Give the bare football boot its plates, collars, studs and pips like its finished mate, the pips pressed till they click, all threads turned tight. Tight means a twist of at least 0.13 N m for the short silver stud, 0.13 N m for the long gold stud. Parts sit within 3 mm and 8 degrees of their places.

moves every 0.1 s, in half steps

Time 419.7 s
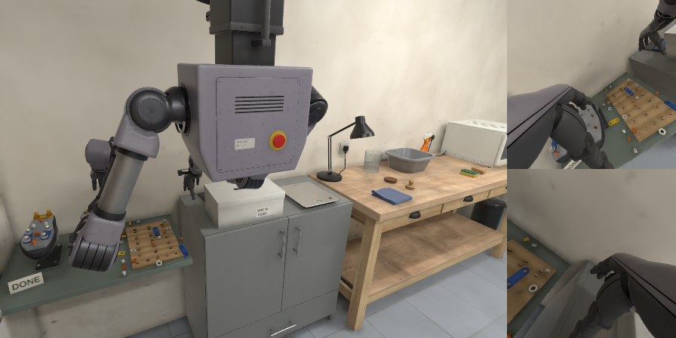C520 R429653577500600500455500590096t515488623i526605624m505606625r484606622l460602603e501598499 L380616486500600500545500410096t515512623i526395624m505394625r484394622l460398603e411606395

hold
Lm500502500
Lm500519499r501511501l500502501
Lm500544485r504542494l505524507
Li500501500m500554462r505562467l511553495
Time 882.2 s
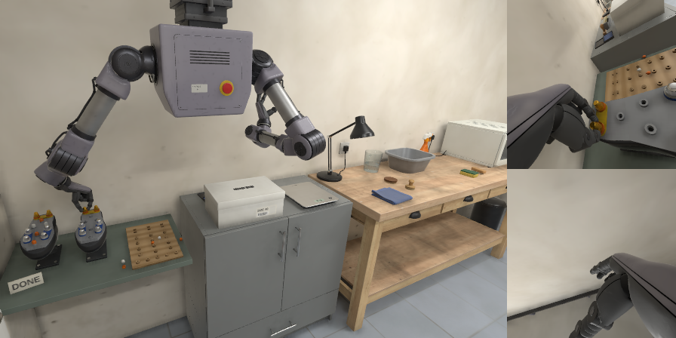C520 R528537601565432534428459555096t515488623i526605624m505606625r484606622l460602603e553566498 L321656537498600500438499422003t515466624i521441625m505456563r488457556l472460551e358575470

L503500503500610497500
L503500503499612499500
L504500501497612500500
L504498501497602500500
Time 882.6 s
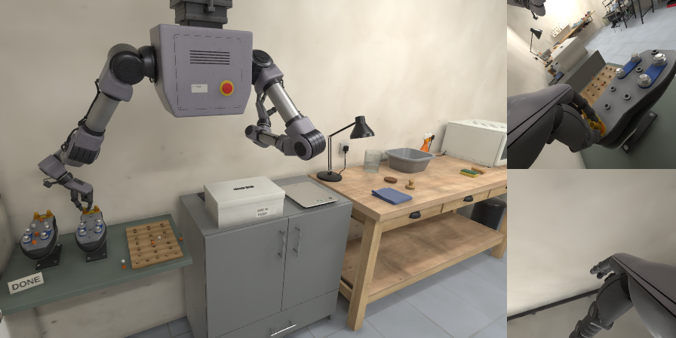C520 R529537601565432534428459555096t515488623i526605624m505606625r484606622l460602603e553566498 L322656537499600501400499490003t515466624i522441625m505456563r488457556l472460551e357574496

L503498503497564497500
hold
hold
hold
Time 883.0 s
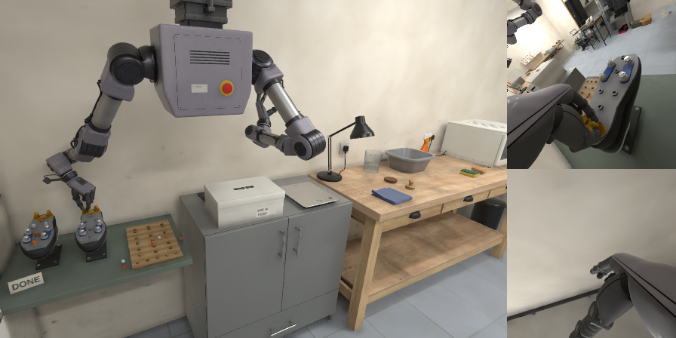C520 R529537601565432534428459555096t515488623i526605624m505606625r484606622l460602603e553566498 L322656537500600500402500518003t515466624i521441625m505456563r488457556l472460551e358573506

hold
Lt502487496m500499500l500499500
Lt501494498i500506498
L501500501500498500500t500500499i500499500m500501500l500501500
L501500501500486500500t500501500m500501500l500501500
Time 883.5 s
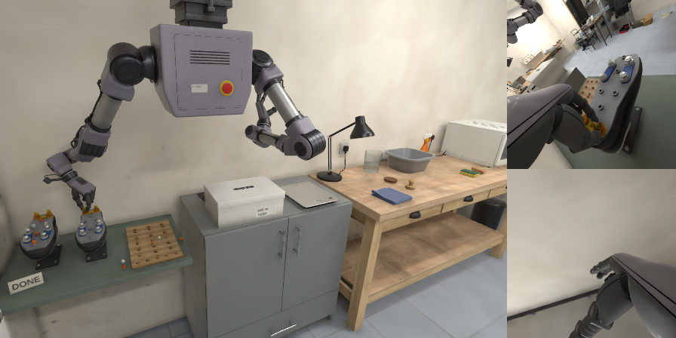C520 R529537601565432534428459555096t515488623i526605624m505606625r484606622l460602603e553566498 L322656537500600500401500516005t515468624i522440625m505456563r488457556l472460551e358573506

L499500501500470500500i500499500
L499500499500440500500t500501500i500499500
L496500499501412501500i500498500
L496500496500396500500t500503500i500497500
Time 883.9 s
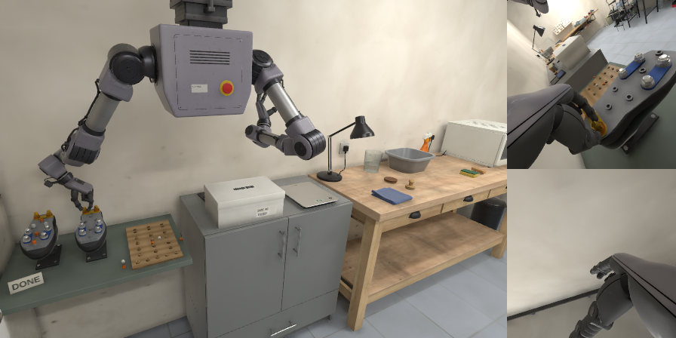C520 R529537601565432534427459555096t515488623i526605624m505606625r484606622l460602603e553566498 L322656538499600500403499477007t515469624i522438625m505456563r488457556l472461551e356574494

L497500497501392499500
L499500499503396500500i500499500
L497500497503396500500m500501504r500501504l500501503
L497500497503392500500t500501500i500499500m500501507r500502506l500501504
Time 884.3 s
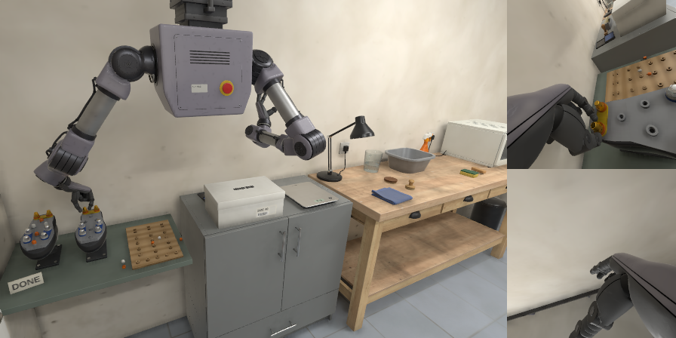C520 R529537601565432534427459555096t515488623i526605624m505606625r484606622l460602603e553566498 L321656537500600499455499411010t515471624i522436625m505457565r488458558l473461552e359575468

L499500496501394501500m500500508r500503507l500500506
L501500496501398501500m500500506r500501505l500501505
L501500499503400503500m500500504r500500504l500501504
L500500500503406503500
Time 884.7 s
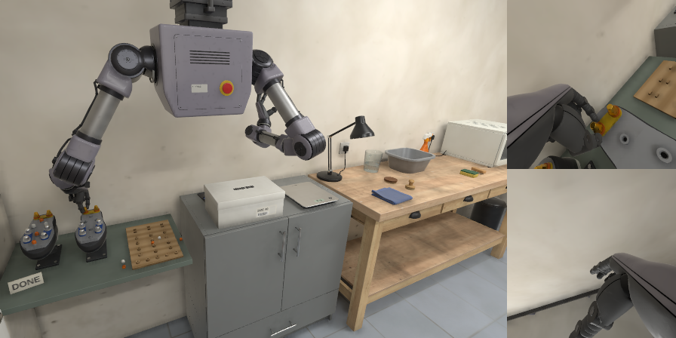C520 R529537601565432534428459555096t515488623i526605624m505606625r484606622l460602603e553566498 L321656536501600499527499404011t515472624i522435625m505457573r489460565l473462558e371577455

L501500499501404501500m500500502
L500500497500400503500l500500501
L501500499500398503500
L501502499500396503500
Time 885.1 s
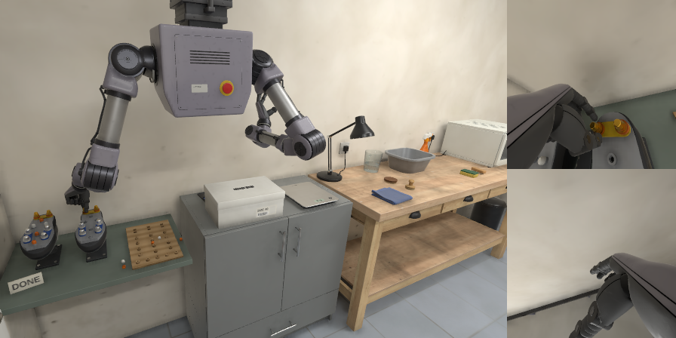C520 R529537601565432534428459555096t515488623i526605624m505606625r484606622l460602603e553566498 L321656536502600500585499447011t515472624i522435625m505457574r489460566l473462560e387584459

L501500499499396504500
L501500499497396503500
L503500500499394501500
L501500501499394501500
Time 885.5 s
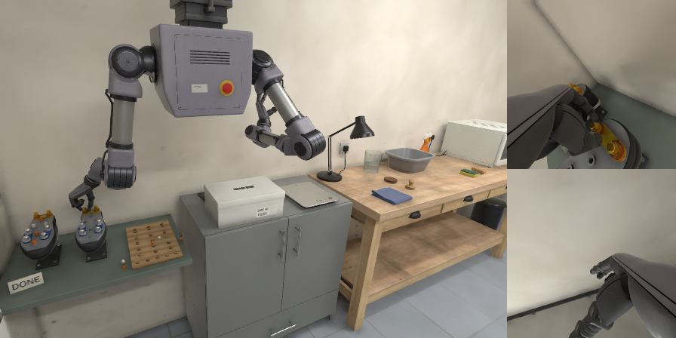C520 R529537601565432534428459555096t515488623i526605624m505606625r484606622l460602603e553566498 L322656536501600501598499521011t515472624i522435625m505457574r489460566l473462560e394589474

L503500500497396500500
L501498501497396500500
L501498501497392500500
L503498503497394500500
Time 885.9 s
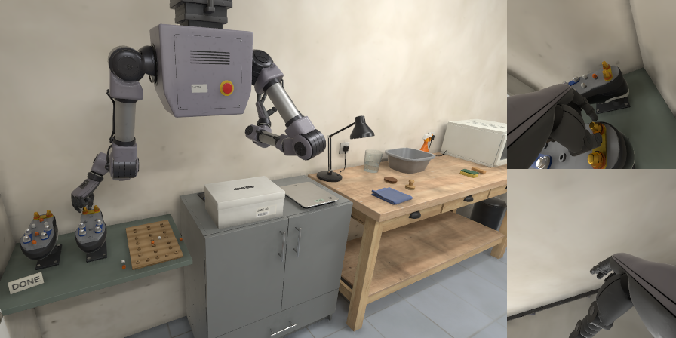C520 R529537601565432534427459555096t515488623i526605624m505606625r484606622l460602603e553566498 L322656536500600502563498577011t515472624i522435625m505457574r489460566l473462560e390589494

L503498503496394499500
L501498501497396497500
L500498503499394499500
L500498500497420500500
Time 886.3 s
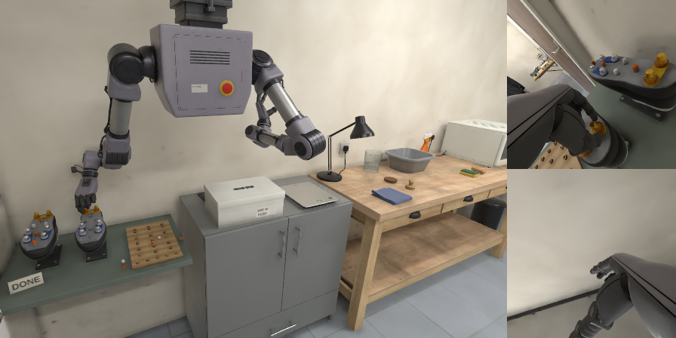C520 R528537601565432534427459555096t515488623i526605624m505606625r484606622l460602603e553566498 L322656537499600501484499599011t515472624i522435625m505457574r489460566l473462560e377582509

L500496500497464497500
hold
hold
L500500500500500500500
hold
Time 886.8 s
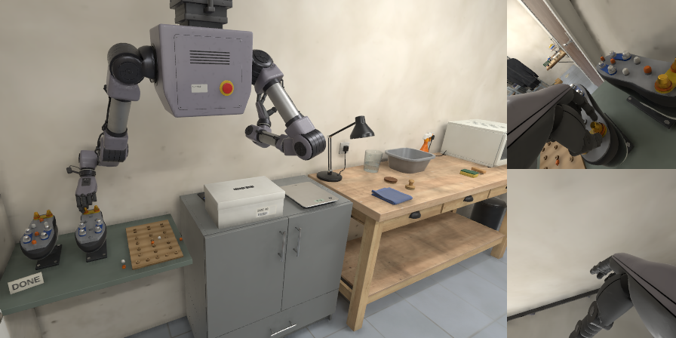C520 R529537601565432534427459555096t515488623i526605624m505606625r484606622l460602603e553566498 L323656536500600500475500597011t515472624i522435625m505457574r489460566l473462560e374580512

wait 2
Lt500499500i500501500
Lt500496500i499504500
hold
L500500500500502500500i499505500
Lt500497500i499505500
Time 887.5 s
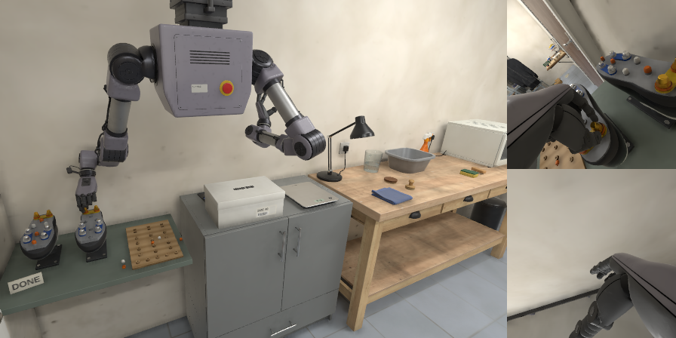C520 R529537601565432534428459555096t515488623i526605624m505606625r484606622l460602603e553566498 L323656536500600500476500597005t515468624i522439626m505457574r489460566l473462560e374580512

L500500500500506500500i500501500
L500500500500528500500i500503499
L499502499500556500500t501493498i499509497m500500498r500500498l500500498
L500502497500584500500t502488496i499515494m500500497r500500497
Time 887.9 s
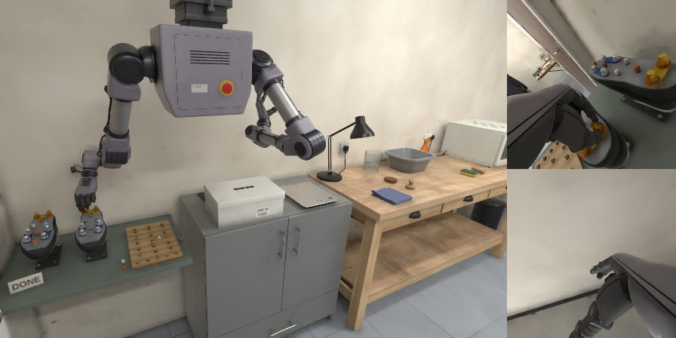C520 R529537601565432534428459555096t515488623i526605624m505606625r484606622l460602603e553566498 L323656536501600500496500600004t515467624i522440626m505457574r489460565l473462559e378582509

L500500497501602501500t502488496m500500497r500500497l500500497
L500500497501608501500t502487496i499515495m500500497r500500497
L499500499500612503500m500500497r500500497l500500498
L497500500500612503500i499514495m500500497l500500498
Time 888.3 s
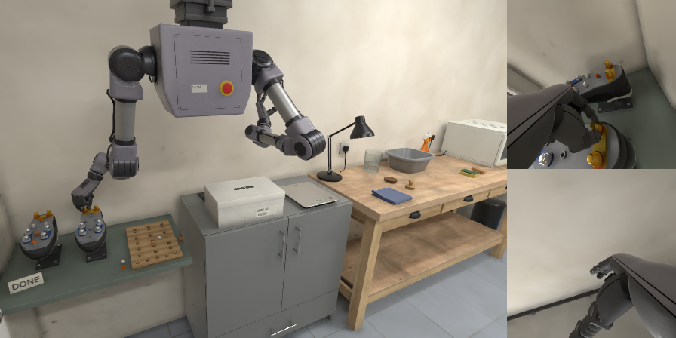C520 R529537601565432534428459555096t515488623i526605624m505606625r484606622l460602603e553566498 L322656536501600500568500574002t514467624i521442626m505457570r489460561l473462556e390589493

L497502500500610500500m500500497r500499497l500500498
L497500500500610500500
L497500500503610500500m500500497r500499497l500499498
L497500500503612500500
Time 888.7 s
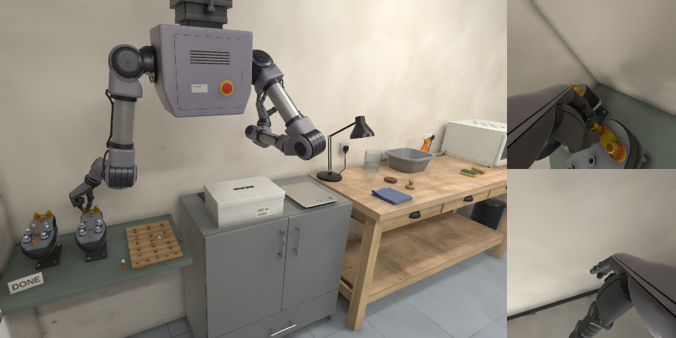C520 R529537601565432534428459555096t515488623i526605624m505606625r484606622l460602603e553566498 L322656536501600499600499502002t513467624i521442626m505457566r488459558l473462554e394589473

L497500500503610500500t504486496m500500497r500499498l500499498
L499500501503606500500
L499500501501602499500
L497500503501600499500m500498499r500499500l500499499
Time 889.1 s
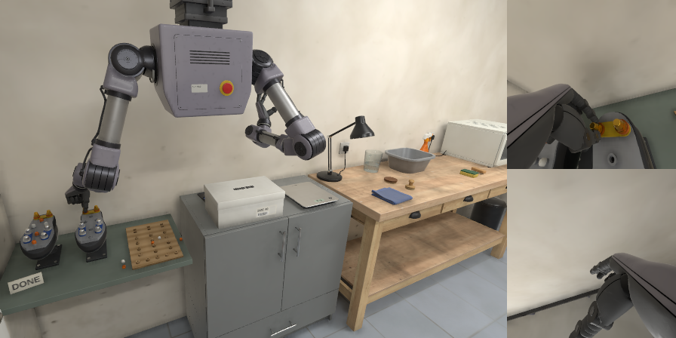C520 R529537601565432534427459555096t515488623i526605624m505606625r484606622l460602603e553566498 L321656536500600499572499431002t514467624i521442626m505457564r488458556l473461552e386584458

L497500503501596499500
L499502501501590499500
L499502501500594497500
L499500501500598497500
